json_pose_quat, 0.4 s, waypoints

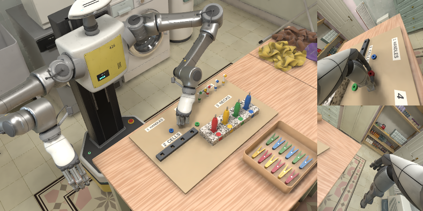R 554 -454 248, 0 0 -100, 98 -17 0, 104, tips 9 -10 133, 25 112 135, 7 113 135, -11 113 131. L 546 75 20, 2 -4 -100, -47 88 -4, 8, tips 17 -32 123, 19 -66 124, 7 -47 80, -11 -43 72. Base. Camera 1128 -572 1076, -51 45 -73, 70 71 -6
{"right": {"position": [0.554, -0.454, 0.248], "rotation": [0.002, -0.766, -0.643, 0.000], "gripper": 0.104, "thumb": [0.009, -0.010, 0.133], "index": [0.025, 0.112, 0.135], "middle": [0.007, 0.113, 0.135], "ring": [-0.011, 0.113, 0.131]}, "left": {"position": [0.546, 0.075, 0.020], "rotation": [0.005, -0.241, 0.970, -0.020], "gripper": 0.008, "thumb": [0.017, -0.032, 0.123], "index": [0.019, -0.066, 0.124], "middle": [0.007, -0.047, 0.080], "ring": [-0.011, -0.043, 0.072]}, "base": [0.000, 0.000, 0.000]}

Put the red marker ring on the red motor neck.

{"right": {"position": [0.553, -0.454, 0.249]}, "left": {"position": [0.587, 0.087, 0.082], "rotation": [0.006, -0.246, 0.969, -0.020], "gripper": 0.000, "thumb": [0.017, -0.035, 0.121], "index": [0.019, -0.062, 0.123], "middle": [0.007, -0.047, 0.075], "ring": [-0.011, -0.043, 0.066]}}
